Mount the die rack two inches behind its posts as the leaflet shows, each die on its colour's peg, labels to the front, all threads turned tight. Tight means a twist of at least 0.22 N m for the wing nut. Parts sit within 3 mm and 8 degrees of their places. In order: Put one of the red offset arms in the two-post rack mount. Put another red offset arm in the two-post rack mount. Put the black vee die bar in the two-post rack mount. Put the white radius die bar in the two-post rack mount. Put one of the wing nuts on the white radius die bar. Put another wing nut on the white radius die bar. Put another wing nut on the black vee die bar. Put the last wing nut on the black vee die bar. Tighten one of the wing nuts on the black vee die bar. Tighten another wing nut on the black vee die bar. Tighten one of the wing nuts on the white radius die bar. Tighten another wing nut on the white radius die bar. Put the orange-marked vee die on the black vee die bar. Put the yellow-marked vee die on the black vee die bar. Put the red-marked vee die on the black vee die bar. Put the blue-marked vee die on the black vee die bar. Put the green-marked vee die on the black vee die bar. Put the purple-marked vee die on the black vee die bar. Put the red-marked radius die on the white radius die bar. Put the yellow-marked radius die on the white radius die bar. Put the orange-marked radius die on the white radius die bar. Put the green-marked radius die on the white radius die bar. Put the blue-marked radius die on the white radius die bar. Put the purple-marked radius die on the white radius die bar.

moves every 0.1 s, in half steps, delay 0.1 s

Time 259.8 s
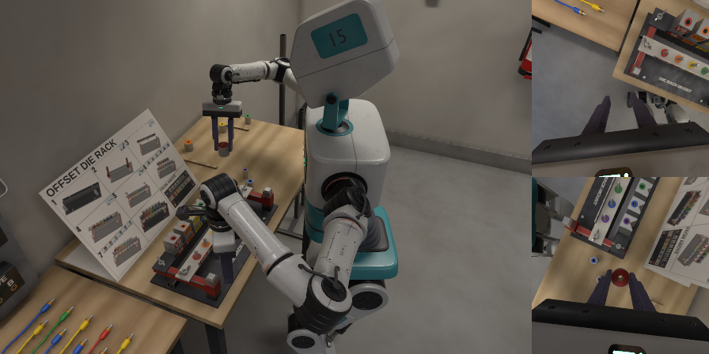C540 R457715543497597477401500514039e508671613 L472710410500600500488500599047e521663356

R487478378498510500500
R487480378498510502500
R487486378498510502500
R489490379498510502500
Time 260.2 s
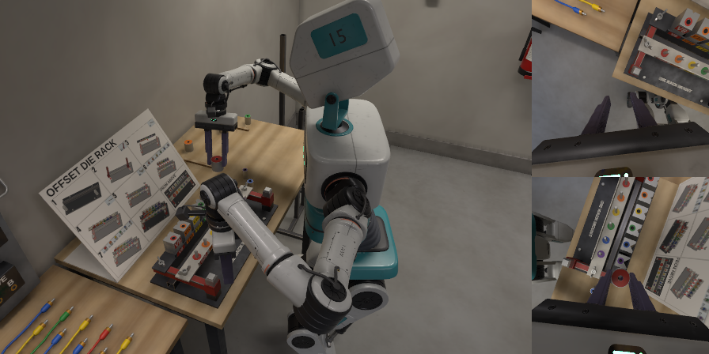C540 R454712516495597477402500522039e491666596 L472710410500600500488500599047e521663356

R489494377498510502500
R487496376500510502500
R487496376498510500500
R487496378498510502500
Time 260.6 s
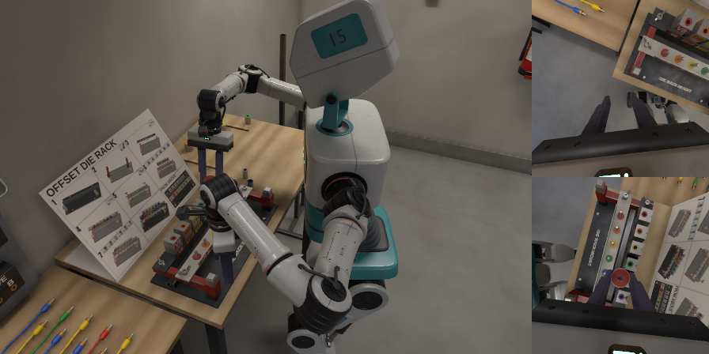C540 R453711491494597477404500529039e482663579 L472710410500600500488500599047e521663356

R489498379498510502500
R487500378498510502500
R484508382498510502500
R481520392498508502500
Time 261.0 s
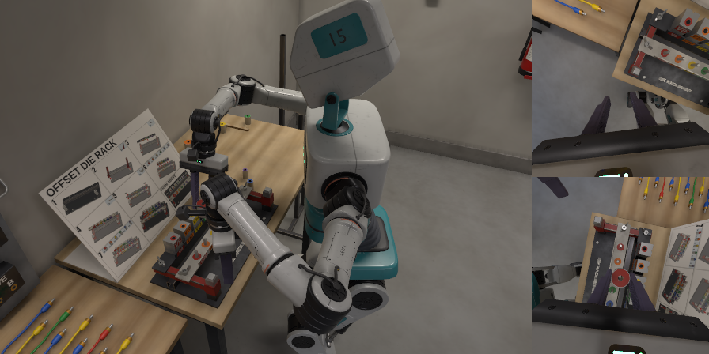C540 R450712461492597478407501537039e476660547 L472710409500600500488500599047e521663356

R477540415
R475556441498502502500
R477550468498502502500
R484532487
